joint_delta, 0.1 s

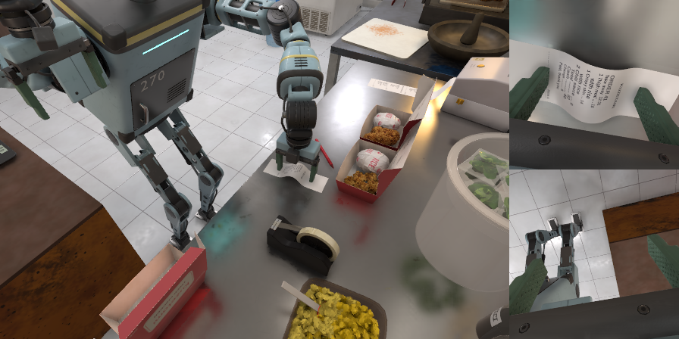R joints 33 119 32 125 -42 101 -133, 276 -332 370, 0 0 -100, 0 -100 0, 110. L joints 118 4 -116 64 -74 68 -27, 576 22 13, 0 0 -100, 99 12 0, 93. Torso joints 427. Camera 844 -515 670, -42 53 -73, 81 58 -4

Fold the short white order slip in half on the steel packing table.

R499501500499500500500500 L500502498509497496506494
